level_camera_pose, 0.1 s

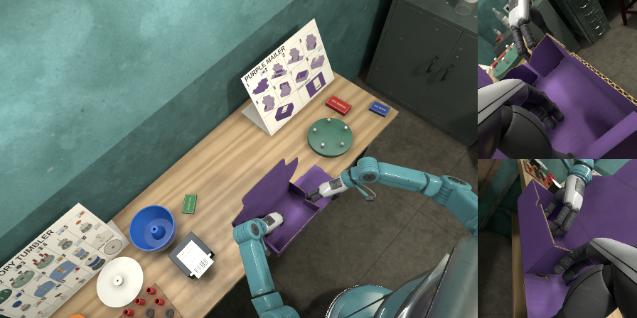R 177 1236 439, -20 98 -4, -97 -20 -16, 76, tips 15 1 125, 21 91 125, 4 93 125. L -10 1249 335, 1 100 -1, -70 0 -71, 46, tips 15 -16 124, 21 -78 125, 4 -77 125. Base. Camera 2067, -10 89 45, 99 11 0
R544809360480598496403480484076t500500500i500500500m500500500 L497812334501600499430500429046t500500500i500500500m500500500 B500500500

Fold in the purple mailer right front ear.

R540809353480598497403480484076i500502500 L497816333501600498430499428051t504501500i499501500m499493502
